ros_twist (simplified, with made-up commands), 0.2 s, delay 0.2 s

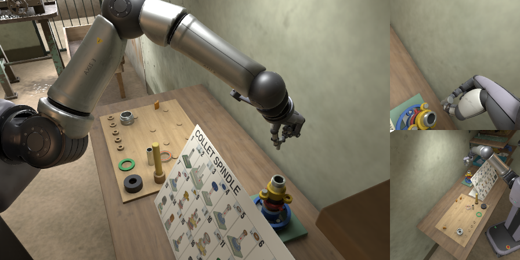R 267 -615 287, 0 1 -100, 70 -72 0, 5, tips 13 25 104, 13 49 106, 6 37 59, -8 35 52. Base. Camera -279 -522 730, 76 17 -62, 21 -98 -1

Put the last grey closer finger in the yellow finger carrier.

twist: {linear: {x: -0.003, y: -0.002, z: 0.001}, angular: {x: 0.00, y: 0.00, z: 0.00}}
gripper: {position: 0.000}
thumb: {thumb_x: 0.000, thumb_y: 0.000, thumb_z: 0.000}
index: {index_x: 0.000, index_y: 0.000, index_z: 0.000}
middle: {middle_x: 0.000, middle_y: 0.000, middle_z: 0.000}
ring: {ring_x: 0.000, ring_y: 0.000, ring_z: 0.000}
cmd_vel: {linear: {x: 0.000, y: 0.000}, angular: {z: 0.00}}
